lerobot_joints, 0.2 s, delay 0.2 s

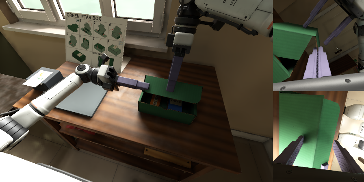R joints 104 -3 -100 45 -59 104 -42, 493 -4 177, -30 0 -95, -95 0 30, 81. L joints 28 41 -28 91 134 -69 -14, 459 82 163, -1 -100 -1, -40 0 92, 2. Torso joints 290. Base. Head 17 47. Camera 146 23 479, 65 20 -73, 29 -96 0
{"right_j1.pos": 104.0, "right_j2.pos": -2.5, "right_j3.pos": -100.5, "right_j4.pos": 44.8, "right_j5.pos": -59.1, "right_j6.pos": 104.2, "right_j7.pos": -41.5, "right_grip.pos": 63, "left_j1.pos": 28.2, "left_j2.pos": 41.2, "left_j3.pos": -28.4, "left_j4.pos": 91.2, "left_j5.pos": 134.2, "left_j6.pos": -68.7, "left_j7.pos": -14.1, "left_grip.pos": 1, "t1.pos": 290.3, "forward.pos": 0.0, "left.pos": 0.0, "turn_left.pos": 0.0, "pan.pos": 16.8, "tilt.pos": 47.0}

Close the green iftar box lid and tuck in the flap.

{"right_j1.pos": 103.0, "right_j2.pos": -5.3, "right_j3.pos": -101.0, "right_j4.pos": 38.7, "right_j5.pos": -59.9, "right_j6.pos": 105.4, "right_j7.pos": -45.2, "right_grip.pos": 50, "left_j1.pos": 28.0, "left_j2.pos": 37.9, "left_j3.pos": -26.7, "left_j4.pos": 87.3, "left_j5.pos": 131.8, "left_j6.pos": -71.1, "left_j7.pos": -32.1, "left_grip.pos": 0, "t1.pos": 290.4, "forward.pos": 0.0, "left.pos": 0.0, "turn_left.pos": 0.0, "pan.pos": 16.8, "tilt.pos": 47.0}
